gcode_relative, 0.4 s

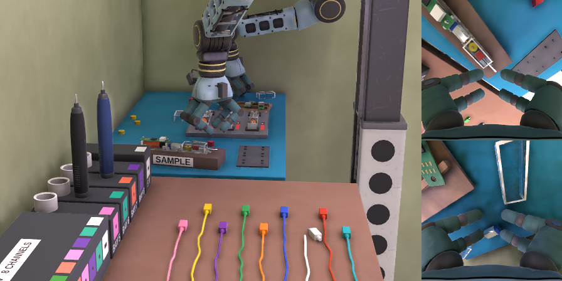R 282 -350 -2, -9 -11 -99, 79 -62 0, 26, tips 19 -21 109, 19 21 109, -19 21 110, -19 -21 109. L 291 278 74, 0 0 -100, -77 -64 0, 22, tips 19 19 109, 19 -19 109, -19 -19 109, -19 19 109. Base. Camera 160 1763 526, 9 -95 -30, -100 -9 0

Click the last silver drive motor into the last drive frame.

T1 G91 G1 X-0.9 Y2.0 Z-0.6 A0.0 B0.0 C0.0 S25.9
T2 G91 G1 X0.0 Y0.0 Z0.0 A0.0 B0.0 C0.0 S22.2
